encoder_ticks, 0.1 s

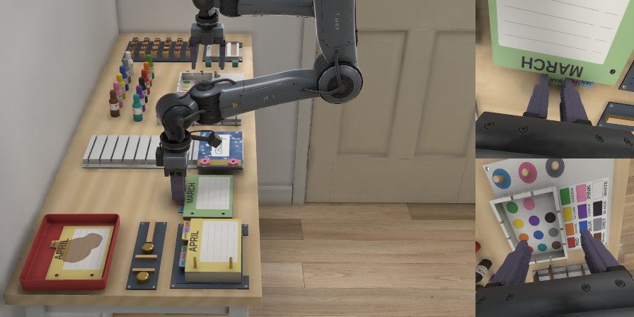R joints -22 -9 16 115 0 -93 -108, 289 -306 91, 0 4 -100, -100 0 0, 75. L joints -15 -3 1 98 20 -82 -21, 330 260 19, 0 0 -100, 0 100 0, 21. Torso joints 678. Base. Camera 184 1458 872, 1 -84 -54, -100 -1 1
1802,1948,2229,3361,2046,992,821,75,1875,2016,2054,3163,2275,1110,1811,21,678,0,0,2048

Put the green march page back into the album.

1802,1948,2229,3361,2046,992,821,75,1867,2034,2040,3211,2284,1067,1818,0,678,0,0,2048
